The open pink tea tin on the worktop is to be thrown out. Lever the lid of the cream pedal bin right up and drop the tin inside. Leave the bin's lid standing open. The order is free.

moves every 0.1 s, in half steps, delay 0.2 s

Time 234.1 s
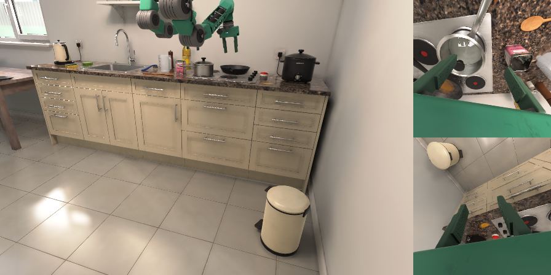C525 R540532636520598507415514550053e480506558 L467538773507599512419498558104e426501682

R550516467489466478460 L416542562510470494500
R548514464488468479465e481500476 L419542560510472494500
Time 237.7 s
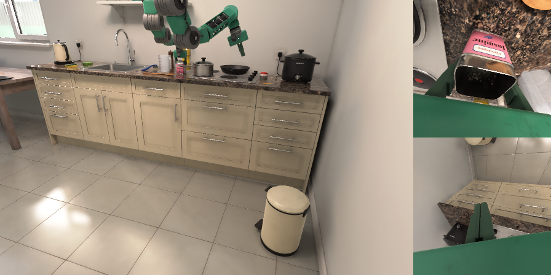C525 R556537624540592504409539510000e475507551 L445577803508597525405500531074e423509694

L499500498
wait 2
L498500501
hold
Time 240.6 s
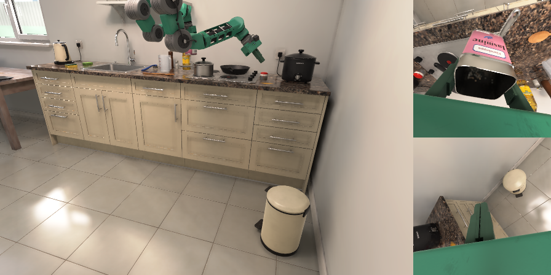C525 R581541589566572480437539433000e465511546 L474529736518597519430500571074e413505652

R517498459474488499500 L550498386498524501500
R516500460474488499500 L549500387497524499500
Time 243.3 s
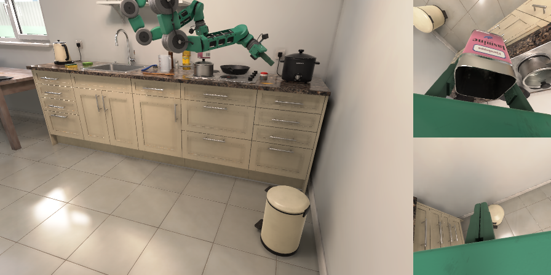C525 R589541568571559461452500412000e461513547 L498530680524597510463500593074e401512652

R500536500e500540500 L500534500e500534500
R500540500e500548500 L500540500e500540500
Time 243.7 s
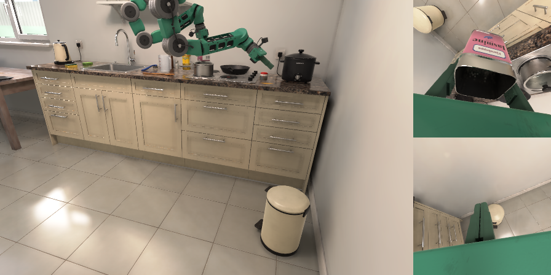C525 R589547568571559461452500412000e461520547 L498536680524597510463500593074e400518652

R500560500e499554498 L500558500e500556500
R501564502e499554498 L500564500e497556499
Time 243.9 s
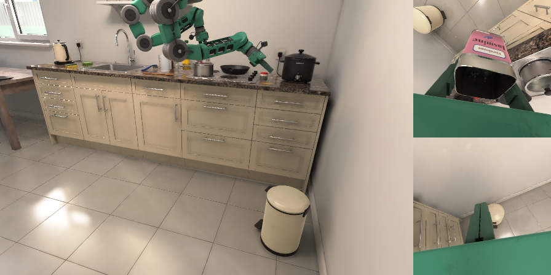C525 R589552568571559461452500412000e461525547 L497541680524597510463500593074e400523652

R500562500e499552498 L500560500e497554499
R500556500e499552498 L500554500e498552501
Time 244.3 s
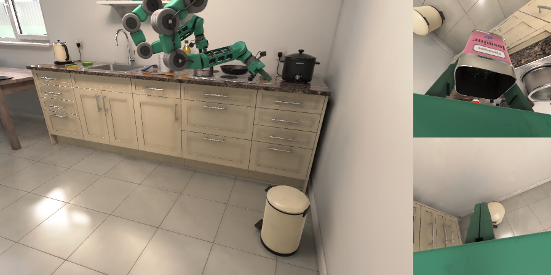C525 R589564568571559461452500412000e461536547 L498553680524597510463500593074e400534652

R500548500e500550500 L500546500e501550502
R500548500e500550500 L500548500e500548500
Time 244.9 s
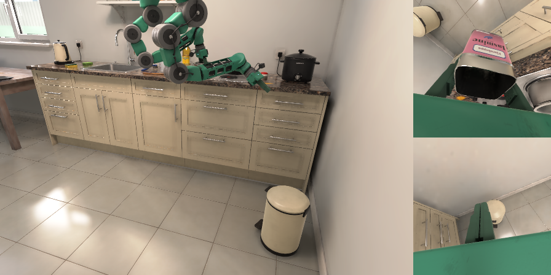C525 R589578568571559461452500412000e461551547 L498567680524597510463500593074e400549652

R500550500e500550500 L500550500e500550500
R500550500e500550500 L500550500e500550500
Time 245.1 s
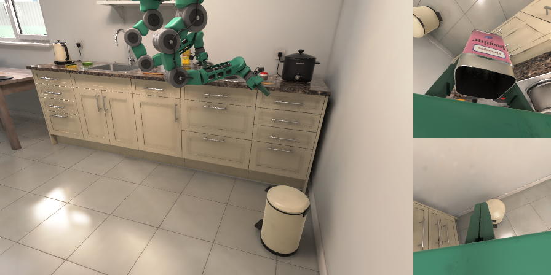C525 R589583568571559461452500412000e461555547 L498572680524597510463500593074e400553652

R500550500e500550500 L500548500e500550500
R501548502e500550500 L500546500e500548500
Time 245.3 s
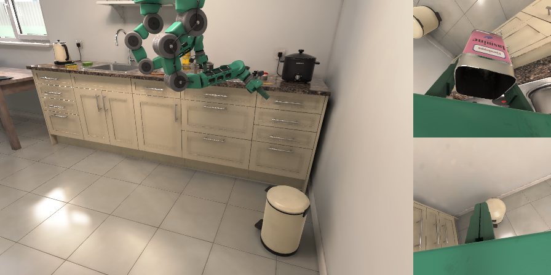C525 R589588568571559461452500412000e461560547 L498577680524597510463500593074e400558652

R501550502e500550500 L500548500e500550500
R500546500e500548500 L500546500e503548501
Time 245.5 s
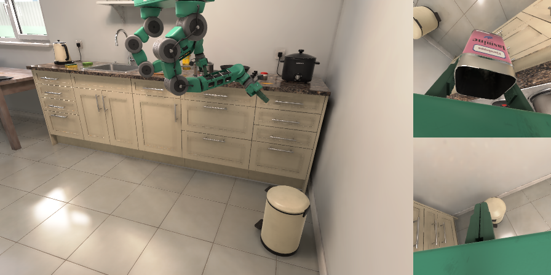C525 R589593568571559461452500412000e461565547 L498582680524597510463500593074e400563652

R500550500e499548498 L501548502e500548500
R500546500e499548498 L500546500e500546500
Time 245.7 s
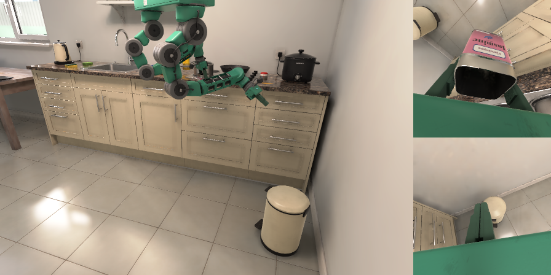C525 R589598568571559461452500412000e461570547 L498587680524597510463500593074e400568652

R500548500e500548500 L498546501e500548500
R500548500e500548500 L500546500e500550500
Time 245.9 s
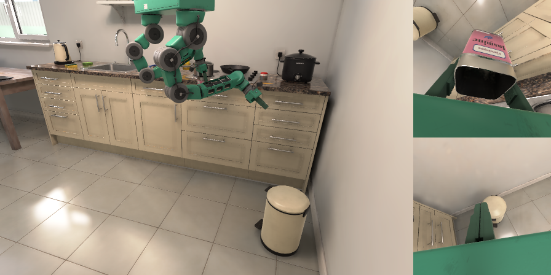C525 R589602568571559461452500412000e461574547 L498591680524597510463500593074e400572652

R500546500e500548500 L500544500e500548500
R500544500e500548500 L500544500e500546500
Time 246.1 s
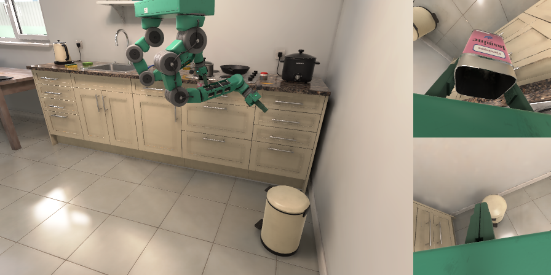C525 R589607568571559461452500412000e461579547 L497596680524597510463500593074e400577652

R500548500e500548500 L500548500e500546500
R500550500e499548498 L500548500e500548500
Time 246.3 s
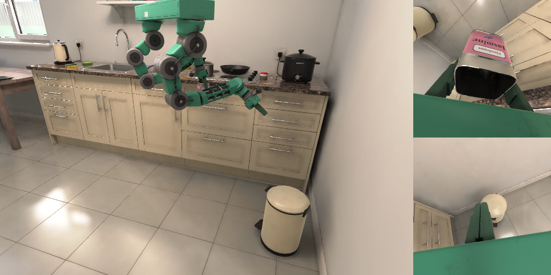C525 R589611568571559461452500412000e461584547 L498600680524597510463500593074e400582652

R500550500e500548500 L500548500e500548500
R500548500e500548500 L500546500e500548500
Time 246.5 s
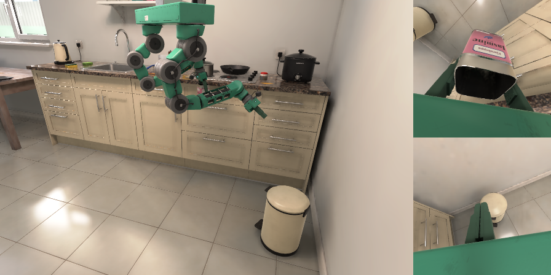C525 R589616568571559461452500412000e461588547 L498605680524597510463500593074e400586652

R500548500e500548500 L500546500e500548500
R501548502e500548500 L500546500e500548500
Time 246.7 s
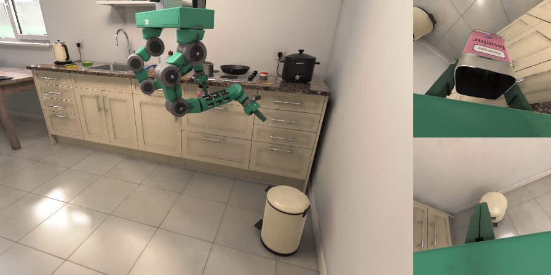C525 R589621568571559461452500412000e461593547 L498610680524597510463500593074e400591652

R501546502e500546500 L500544500e500546500
R500546500e500546500 L500544500e500546500
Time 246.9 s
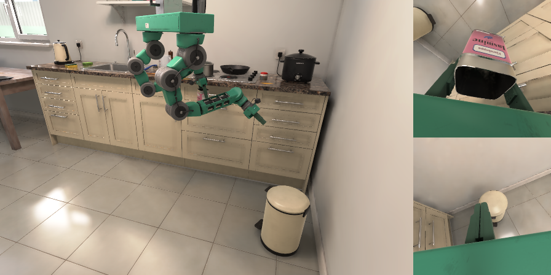C525 R589626568571559461452500412000e461598547 L498615680524597510463500593074e400596652

R500544500e499546498 L500544500e500546500
R500542500e500546500 L500542500e503544501
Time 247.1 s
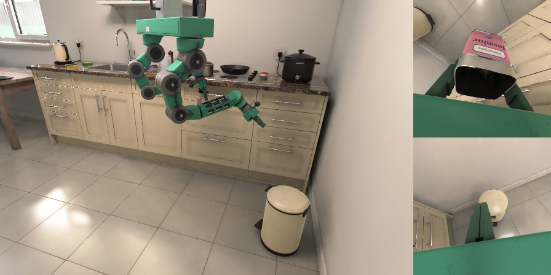C525 R589630568571559461452500412000e461602547 L498619680524597510463500593074e400600652

R500536500e500544500 L501536502e503542501
R500530500e500540500 L501528502e503536501
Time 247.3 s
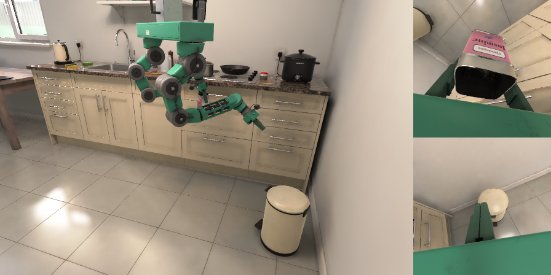C525 R589634568571559461452500412000e461607547 L498623680524597510463500593074e400605652

R500522500e500528500 L500520500e503526501
R500514500e500516500 L499514498e500516500
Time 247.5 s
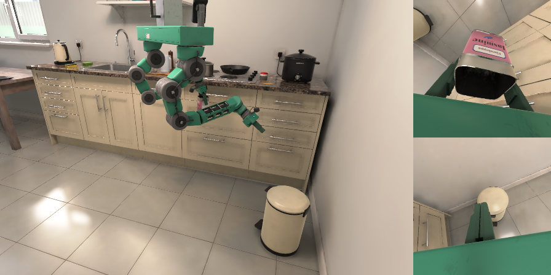C525 R589638568571559461452500412000e461611547 L498627680524597510463500593074e401608652

hold
R500504500
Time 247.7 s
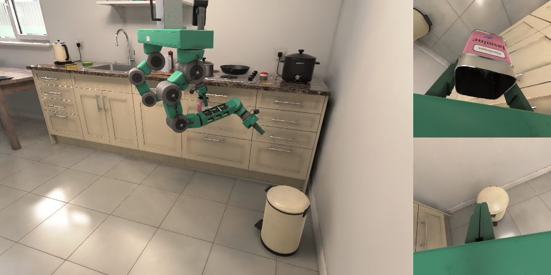C525 R589640568571559461452500412000e461612547 L498629680524597510463500593074e401610652

hold
hold
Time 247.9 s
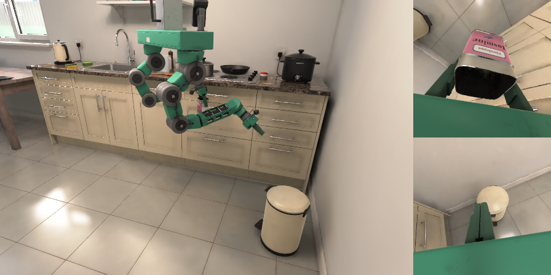C525 R589640568571559461452500412000e461613547 L498629680524597510463500593074e401610652

hold
hold
R501510502e500510500 L500508500e500508500
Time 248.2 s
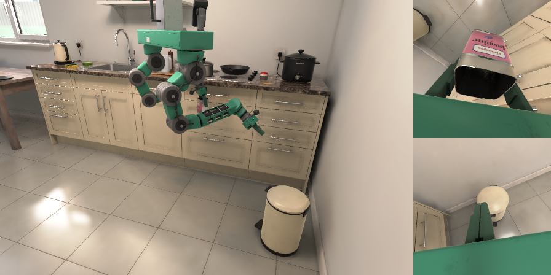C525 R589640568571559461452500412000e461613547 L498629680524597510463500593074e401610652

R501524502e500524500 L501522502e500524500
R500542500e499536498 L498542501e497538499
R500550500e497542499 L500550500e497544499
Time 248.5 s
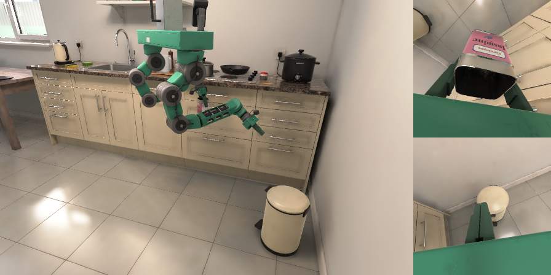C525 R589641568571559461452500412000e461614547 L498630680524597510463500593074e400612652

R500552500e497544499 L500550500e497546499
R500546500e499544498 L500544500e500544500
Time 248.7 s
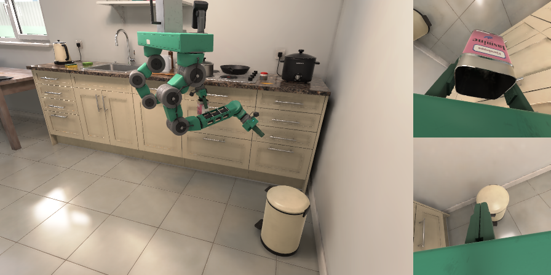C525 R589646568571559461452500412000e461618547 L498635680524597510463500593074e400616652

R500542500e499544498 L500540500e500542500
R500542500e500544500 L500540500e500542500
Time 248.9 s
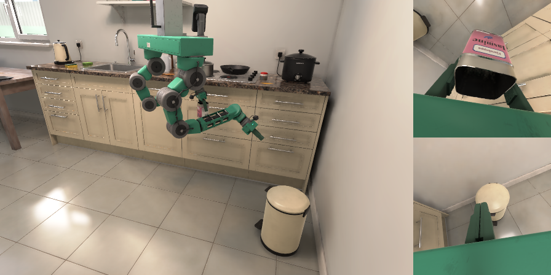C525 R589651568571559461452500412000e461623547 L498640680524597510463500593074e400621652

R500532500e500542500 L500532500e503540501
Re500528500 Le505526501
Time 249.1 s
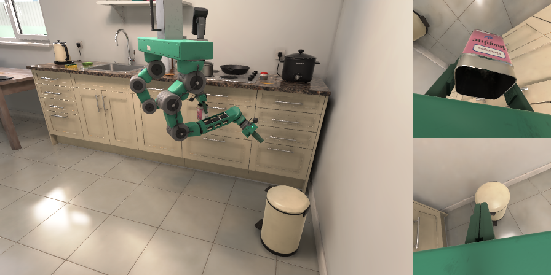C525 R589655568571559461452500412000e461627547 L498644680524597510463500593074e400625652

hold
hold
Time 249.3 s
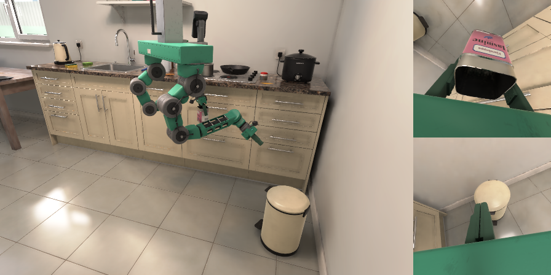C525 R588658568571559461452500412000e461630547 L497647680524597510463500593074e400628652

R500504500
R500504500
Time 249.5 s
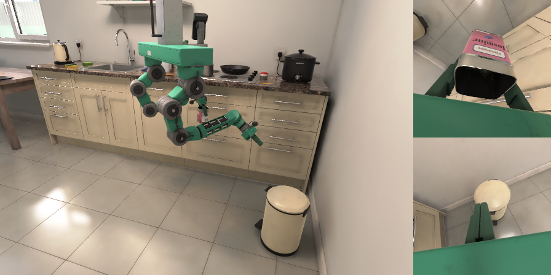C525 R589658568571559462452500412000e461631547 L498647680524597510463500593074e401628652

hold
R501514502
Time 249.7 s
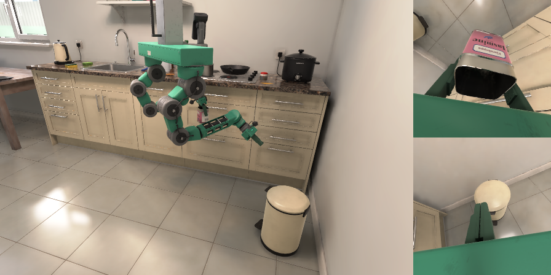C525 R589658568571559461452500412000e461631547 L498647680524597510463500593074e401628652

R504536502
R507566503
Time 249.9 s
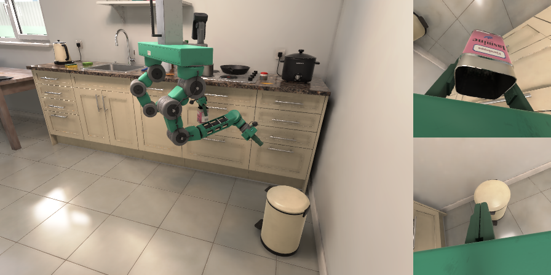C525 R589658568571559461452500412000e461631547 L498647680524597510463500593074e401628652

R508588505
R509604507
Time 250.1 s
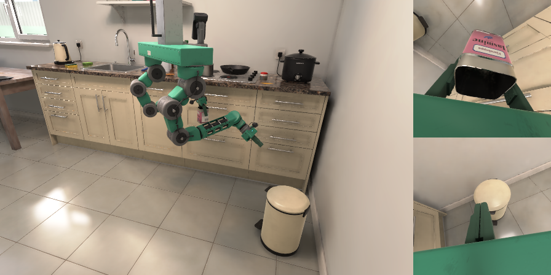C525 R589662568571559461452500412000e462632547 L498647680524597510463500593074e401628652

R509608507499498498500
R511612507
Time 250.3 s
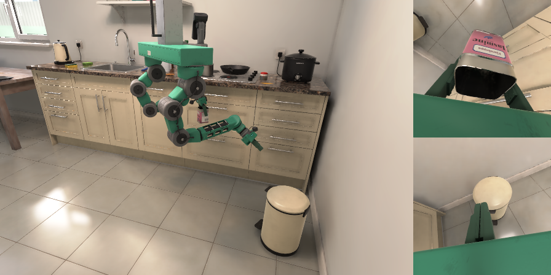C525 R590671569571559461452500412000e463633548 L498647680524597510463500593074e401628652

R510614505
R511614507
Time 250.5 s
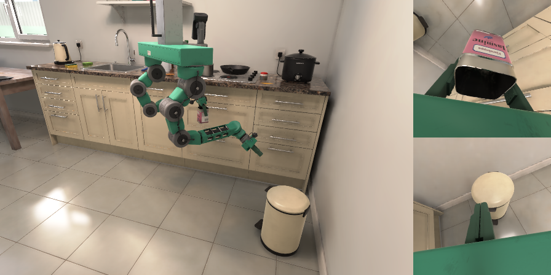C525 R591682569571559461452500412000e464635549 L498647680524597510463500593074e401628652

R510614505
R510608508
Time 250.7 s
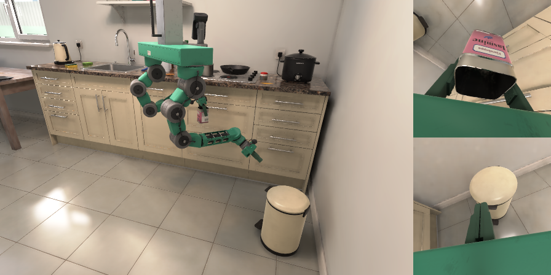C525 R592693570571558461452500412000e466637550 L498647680524597510463500593074e401628652

R509600507
R508586505
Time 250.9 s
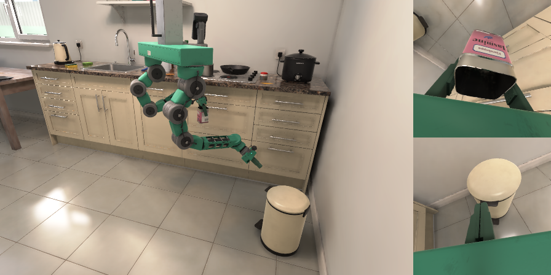C525 R593704570571558461452500412000e470639552 L498647680524597510463500593074e401628652

R507568503
R504540502
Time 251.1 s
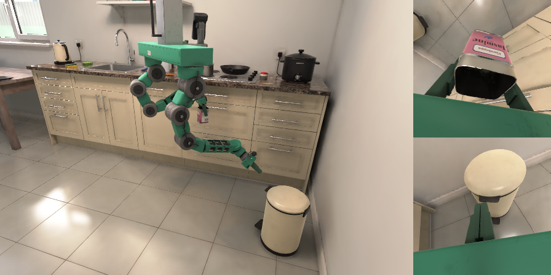C525 R594713571571558461452500412000e473641554 L498647680524597510463500593074e401628652

hold
hold
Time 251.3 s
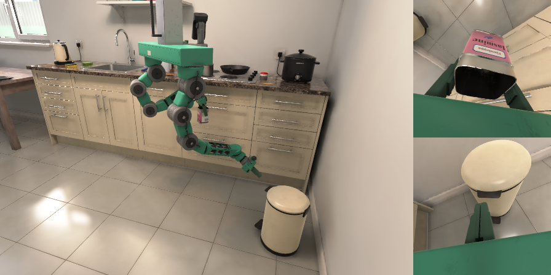C525 R595719571572558461453500412000e475642555 L498647680524597510463500593074e401628652

hold
hold
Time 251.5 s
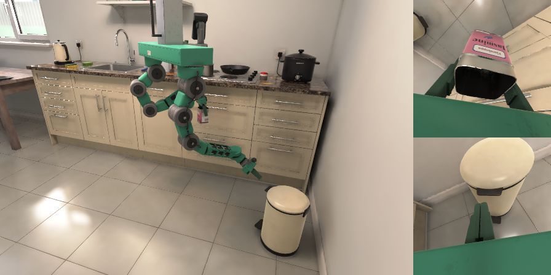C525 R595721571572558462453500412000e475642555 L498647680524597510463500593074e401628652

R506524494
R512550488
R516578481
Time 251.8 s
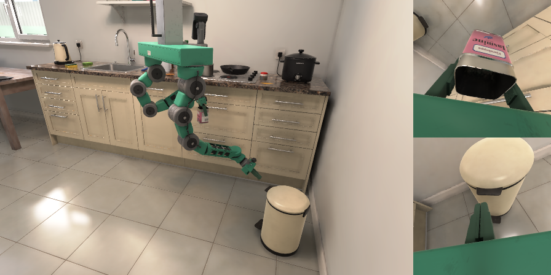C525 R595721571572558462453500412000e476642555 L498647680524597510463500593074e401628652

R523588479501498502500
R525584476
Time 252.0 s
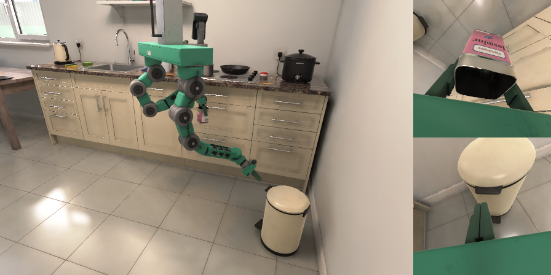C525 R596727570571558461453500412000e479643557 L498647680524597510463500593074e401628652

R529568471
R532544467
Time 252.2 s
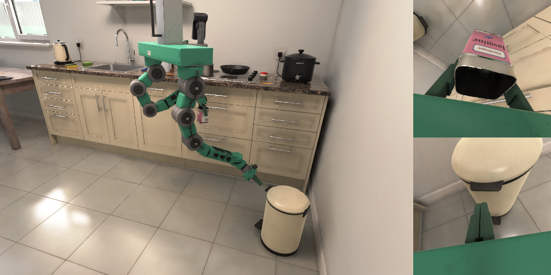C525 R598736568571559462453500412000e484644560 L498647680524597510463500593074e401628652

R533528466
R527498472
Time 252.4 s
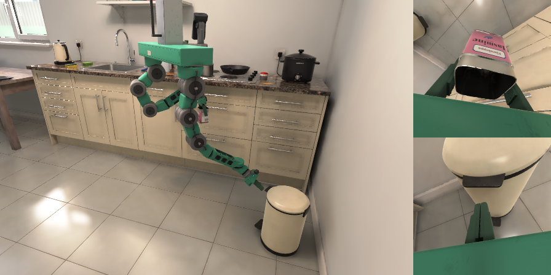C525 R601742565571559462453500412000e489644561 L498647680524597510463500593074e401628652

R519472481
R510454489 L498500501
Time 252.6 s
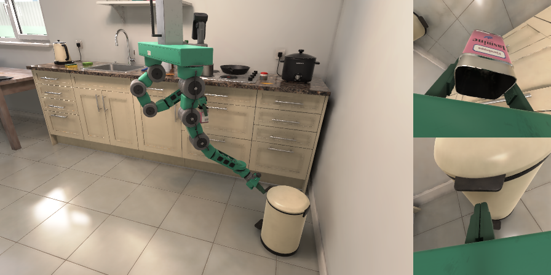C525 R604744561571559462453500412000e492644562 L498647680524597510463500593074e401628652

R504448495
R506436494
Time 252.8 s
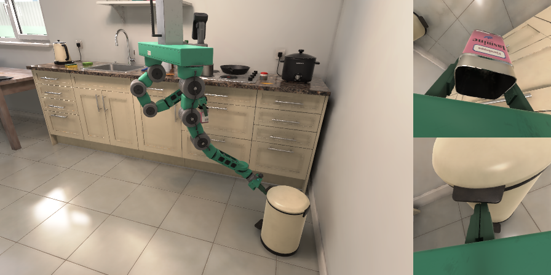C525 R606740560571559462453500411000e490644561 L498647680524597510463500593074e401628652

R514420489
R523406479
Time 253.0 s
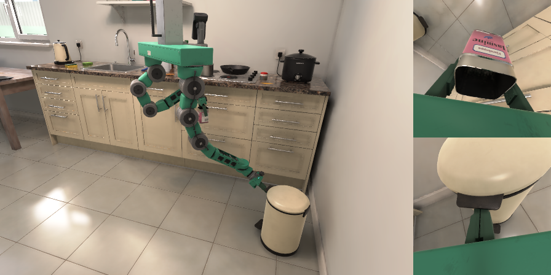C525 R606735559571559462454500411000e486643559 L497647680524597510463500593074e401628652

R530398473
R534394468
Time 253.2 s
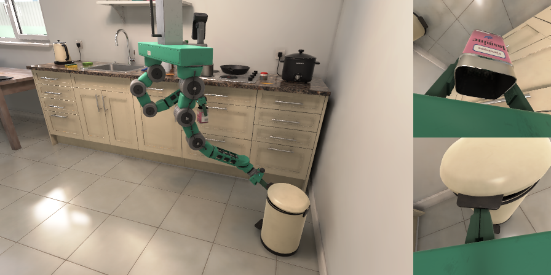C525 R607728558571559463453500411000e483642558 L497647680524597510463500593074e401628652

R538396466
R544400460
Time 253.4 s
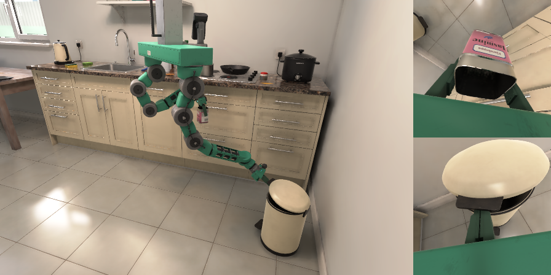C525 R609718556571559462453500411000e481641558 L497647680524597510463500593074e401628652

R549406457
R555412451
